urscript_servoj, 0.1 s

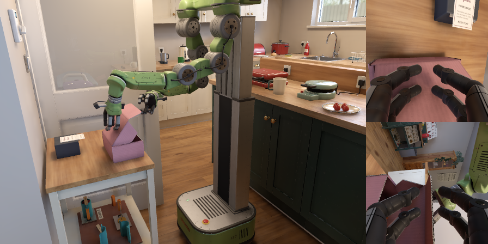R joints -8 -25 10 105 99 -53 -69, 455 36 1013, 59 80 -7, 10 1 100, 28, tips 19 -18 146, 18 25 147, -18 26 146, -18 -18 146. L joints -3 16 48 32 54 -103 128, 640 75 956, 16 -38 -91, 2 -92 39, 16, tips 19 16 147, 18 -16 146, -18 -16 147, -18 16 146. Torso joints 805. Base. Camera 836 1347 1394, -39 -86 -33, -91 42 -3
servoj([-0.1438, -0.4326, 0.1771, 1.8239, 1.7242, -0.9255, -1.1961]) # right
rq_move(199) # right
set_thumb([0.019, -0.018, 0.146]) # right
set_index([0.018, 0.025, 0.147]) # right
set_middle([-0.018, 0.026, 0.146]) # right
set_ring([-0.018, -0.018, 0.146]) # right
servoj([-0.0522, 0.2710, 0.8455, 0.5655, 0.9457, -1.8025, 2.2414]) # left
rq_move(222) # left
set_thumb([0.019, 0.016, 0.147]) # left
set_index([0.018, -0.016, 0.146]) # left
set_middle([-0.018, -0.016, 0.147]) # left
set_ring([-0.018, 0.016, 0.146]) # left
set_torso([0.805])
set_base([0.000, 0.000, 0.0000])

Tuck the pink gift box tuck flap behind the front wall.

servoj([-0.1365, -0.4384, 0.2472, 1.8701, 1.6090, -1.0087, -1.0049]) # right
rq_move(215) # right
set_thumb([0.019, -0.014, 0.146]) # right
set_index([0.018, 0.020, 0.146]) # right
set_ring([-0.018, -0.013, 0.146]) # right
servoj([-0.0523, 0.2717, 0.8442, 0.5650, 0.9449, -1.8015, 2.2410]) # left
rq_move(221) # left
set_thumb([0.018, 0.016, 0.147]) # left
set_middle([-0.018, -0.018, 0.147]) # left
set_base([0.000, 0.000, 0.0003])
